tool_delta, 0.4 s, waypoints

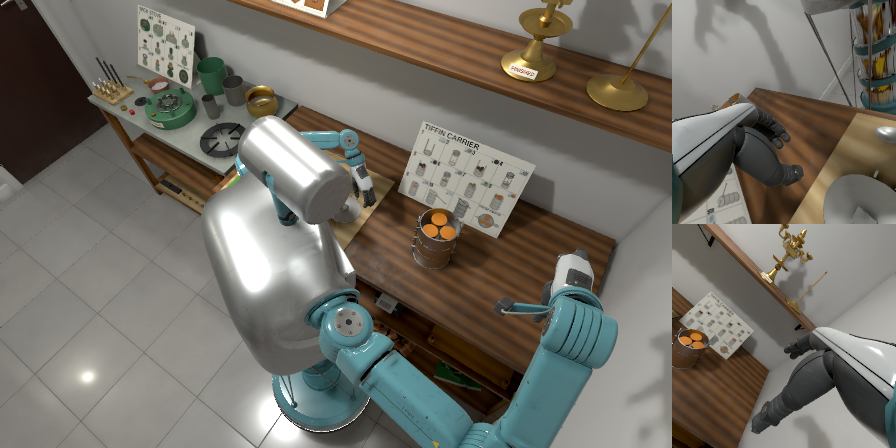R 348 662 300, 15 97 22, 54 -26 80, 96, tips 15 -12 123, 21 106 124, 4 106 125. L 38 1144 875, -2 100 -8, -57 5 82, 40, tips 15 -20 124, 21 -74 125, 4 -74 125. Base. Camera 1296, -4 83 56, 100 5 0

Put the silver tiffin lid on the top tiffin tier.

R500500500 L515589577500522459501t500500500i500500500m500500500 B500500500
